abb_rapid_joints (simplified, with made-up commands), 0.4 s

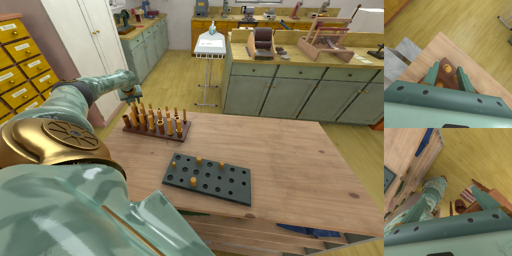R joints 142 74 -118 125 -110 121 -172, 329 -336 368, 0 1 -100, 0 -100 -1, 110. L joints 40 76 -50 47 88 -60 58, 365 803 115, 18 42 -89, 92 -39 0, 42. Torso joints 430. Base. Camera 95 59 611, 50 51 -70, 71 -70 0
T_ROB_R: MoveAbsJ [142.2,74.3,-118.4,125.3,-110.5,121.5,-172.3], v10, fine, tool0;
T_ROB_R: g_MoveTo 110.0;
T_ROB_L: MoveAbsJ [40.3,76.0,-50.4,46.6,87.9,-60.4,58.3], v10, fine, tool0;
T_ROB_L: g_MoveTo 42.4;
Set_torso [430.2];
Set_base [0.0,0.0,0.0];

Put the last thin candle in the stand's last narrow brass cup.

T_ROB_R: MoveAbsJ [142.3,74.3,-118.4,125.3,-110.5,121.5,-172.4], v10, fine, tool0;
T_ROB_L: MoveAbsJ [40.8,80.0,-49.7,52.4,89.1,-64.6,61.8], v80, fine, tool0;
Set_base [0.0,0.2,0.0];
